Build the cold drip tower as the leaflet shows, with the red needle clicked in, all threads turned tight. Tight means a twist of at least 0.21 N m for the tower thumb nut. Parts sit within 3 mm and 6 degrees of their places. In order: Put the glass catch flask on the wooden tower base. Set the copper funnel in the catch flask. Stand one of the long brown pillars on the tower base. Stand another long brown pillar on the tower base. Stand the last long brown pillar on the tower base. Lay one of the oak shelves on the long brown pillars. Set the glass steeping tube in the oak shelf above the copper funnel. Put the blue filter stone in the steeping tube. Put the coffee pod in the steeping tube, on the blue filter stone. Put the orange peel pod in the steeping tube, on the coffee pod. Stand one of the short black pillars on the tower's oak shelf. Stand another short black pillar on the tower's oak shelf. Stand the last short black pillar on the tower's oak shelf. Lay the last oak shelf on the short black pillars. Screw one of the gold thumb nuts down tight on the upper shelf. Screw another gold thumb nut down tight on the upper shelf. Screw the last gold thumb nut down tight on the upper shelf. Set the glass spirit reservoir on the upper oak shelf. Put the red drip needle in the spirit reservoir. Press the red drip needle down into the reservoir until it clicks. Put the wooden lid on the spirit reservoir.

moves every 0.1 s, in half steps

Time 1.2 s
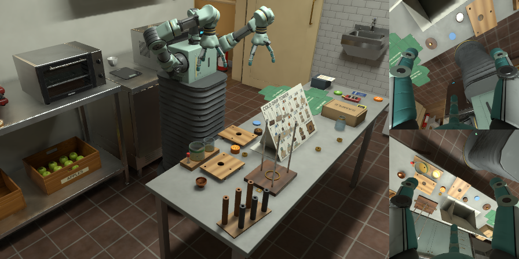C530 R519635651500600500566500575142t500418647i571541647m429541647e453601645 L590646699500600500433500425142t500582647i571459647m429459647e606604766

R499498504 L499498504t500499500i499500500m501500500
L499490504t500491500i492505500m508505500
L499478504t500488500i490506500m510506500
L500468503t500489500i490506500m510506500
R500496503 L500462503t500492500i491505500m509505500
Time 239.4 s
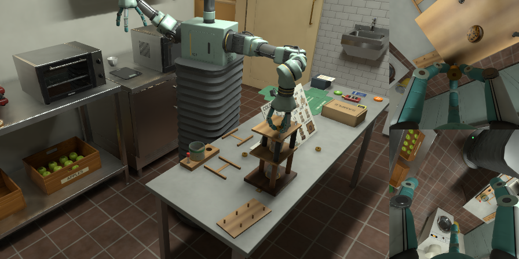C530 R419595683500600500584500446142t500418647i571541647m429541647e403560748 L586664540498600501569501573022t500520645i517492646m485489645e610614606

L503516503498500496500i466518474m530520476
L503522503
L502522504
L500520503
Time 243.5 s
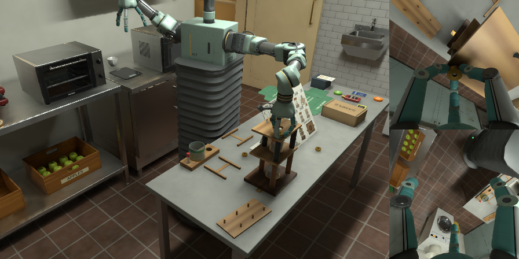C530 R419595683500600500584500446142t500418647i571541647m429541647e403560748 L586671540501600500455500589023t500520645i516491645m483490646e610609607

hold
L500496503500498500500t500489496i486509493m515508493e490492494
L500496503500492500500t500501500i499500500m501500500
L500496503500474500500t500501500i501499500m499499500
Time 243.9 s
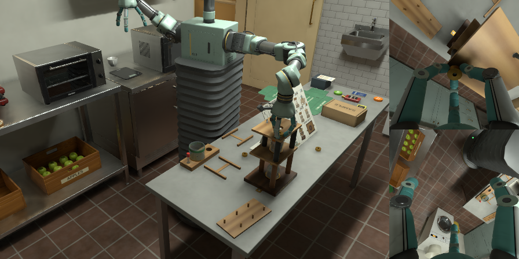C530 R419595683500600500584500446142t500418647i571541647m429541647e403560748 L586671540501600500453500588026t500522646i517490646m482489646e610608606

L499498504500450500500t500502499i502499499m498499499
L499498504500418500500t500502499i501499499m498499499
L499496504500390500500i501499500
L502496504498374499500m499500500
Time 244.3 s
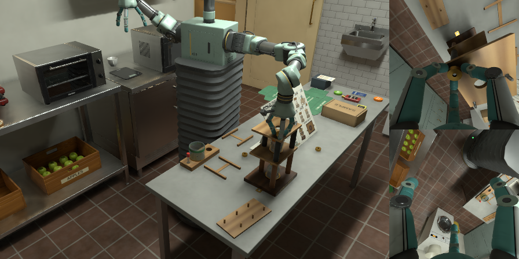C530 R419595683500600500584500446142t500418647i571541647m429541647e403560748 L586671540500600501417500556030t500524645i519489646m480488645e610609606

L502496504498366499500t500499500
L500496506498364499500t500500501i502498500m499500500
L500496506500362500500t500501501i503498500m498499501
L499496504497362500500
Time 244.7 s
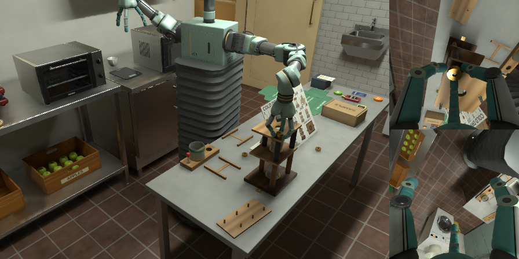C530 R419595683500600500584500446142t500418647i571541647m429541647e403560748 L587671540500600501402501482033t500524646i521488646m479488646e610610606

L499496504497362500500t500501501i502499501
L499496504498364499500
L500494506500364500500t500501500
L499494504500364500500
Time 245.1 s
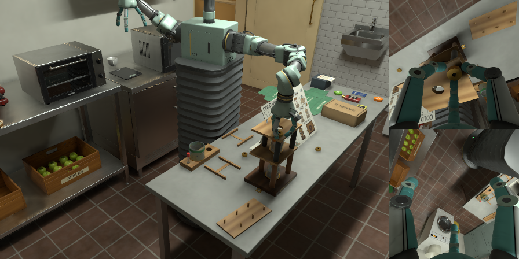C530 R419595683500600500584500446142t500418647i571541647m429541647e403560748 L587670540500600500444500417035t500526647i523487647m478487646e611611607

L499496504500362500500
L499496504500362500500
L499496504498362499500
L499496504498362499500
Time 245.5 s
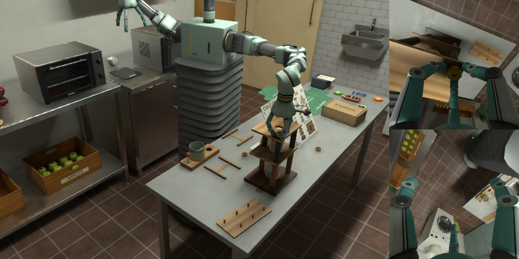C530 R419595683500600500584500446142t500418647i571541647m429541647e403560748 L587670540500600500520500402035t500526646i523487647m478487646e611613607

L499496504498364499500
L499496504500364500500
L497496503500364500500
L497496503500362500500
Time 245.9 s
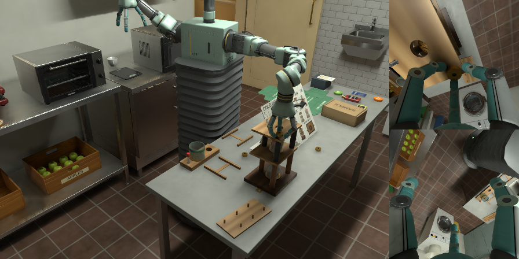C530 R419595683500600500584500446142t500418647i571541647m429541647e403560748 L586670540500600501584500445035t500526646i523487647m478487646e611614607

L497496503498362499500
L500496503498362499500e494502498
L499496504498364499500
L500494503500364500500
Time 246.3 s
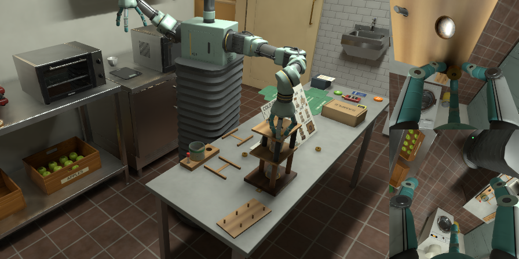C530 R419595683500600500584500446142t500418647i571541647m429541647e403560748 L586670540501600500598499521035t500526646i523487647m478487646e611615606

L499494504500362500500
L500496503499362502500
L499496504498362499500
L500496503498364499500
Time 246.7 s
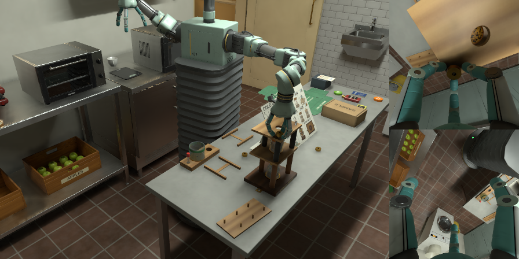C530 R419595683500600500584500446142t500418647i571541647m429541647e403560748 L586670540500600500554499584035t500526646i523487647m478487646e611617606

L499496504500370500500
L500496503500408500500
L499496504500448500500
hold
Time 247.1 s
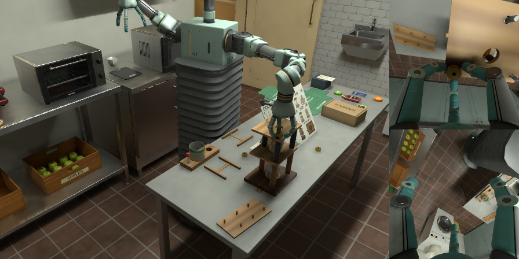C530 R419595683500600500584500446142t500418647i571541647m429541647e403560748 L586670540500600501506499600035t500526646i523487647m478487646e610618606

hold
hold
hold
L500496503500504500500t500496500i495503500m504502500
L500496503500506500500
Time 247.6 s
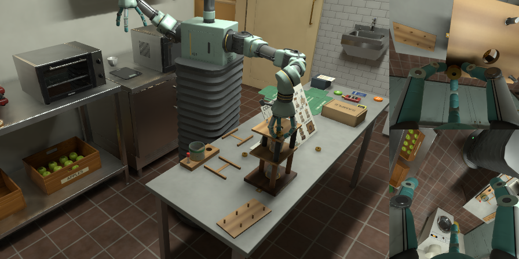C530 R419595683500600500584500446142t500418647i571541647m429541647e403560748 L586670540500600501506499600031t500524646i520488647m480488646e610618606

L500496503500510500500t500496500i495503500m504502500
L499496504499516502500t500496500i495503499m504502500
L499496504497532500500t500500501i499501499m500501500
L500496506498552499500t500492496i488507494m511506494
